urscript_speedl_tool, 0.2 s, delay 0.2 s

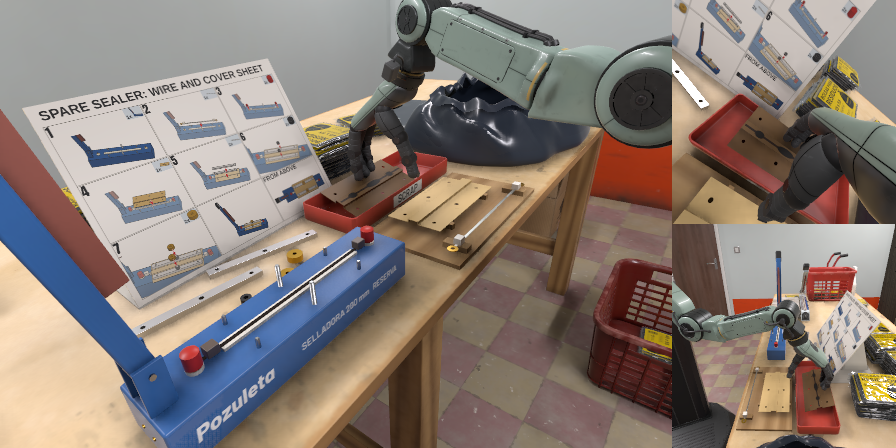R 68 289 729, 17 97 -15, -74 22 64, 103, tips 19 -5 149, 27 118 150, 5 118 150, -16 118 146. Base. Camera 352, -4 48 88, 100 9 0

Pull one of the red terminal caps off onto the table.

speedl(in_tool([0.000, -0.029, 0.021, 0.00, 0.00, 0.00]), a=5)
rq_move(27)
set_thumb([0.000, 0.000, 0.000])
set_index([0.000, 0.000, 0.000])
set_middle([0.000, 0.000, 0.000])
set_ring([0.000, 0.000, 0.000])
set_base([0.000, 0.000, 0.00])
